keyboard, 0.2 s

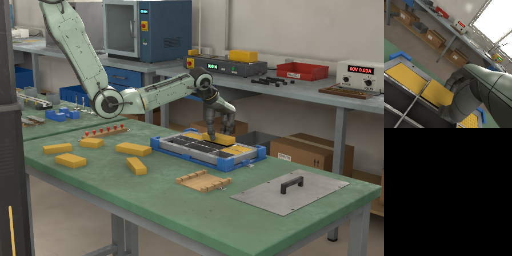R 104 558 2016, 0 100 0, 71 0 71, 43, tips 19 24 149, 31 86 150, 8 86 149, -13 52 67. Base. Camera 624, 0 26 97, 100 0 0

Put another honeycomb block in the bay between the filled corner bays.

> f3 x14
